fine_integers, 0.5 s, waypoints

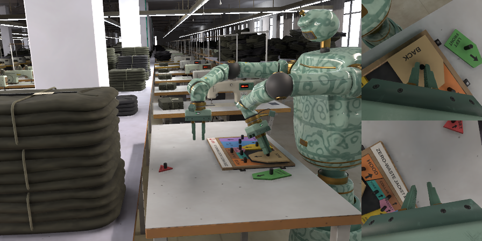R 598 -89 88, 3 13 -99, 95 -30 -1, 28. L 336 31 40, -28 39 -88, 81 59 0, 13. Base. Camera 924 1279 491, -17 -96 -23, -98 19 -3
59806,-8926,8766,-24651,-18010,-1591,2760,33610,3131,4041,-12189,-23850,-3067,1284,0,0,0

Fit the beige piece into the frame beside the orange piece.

59888,-8935,8701,-24616,-17992,-1644,2760,33610,3131,2841,-12202,-23856,-3066,0,34,-5,-6
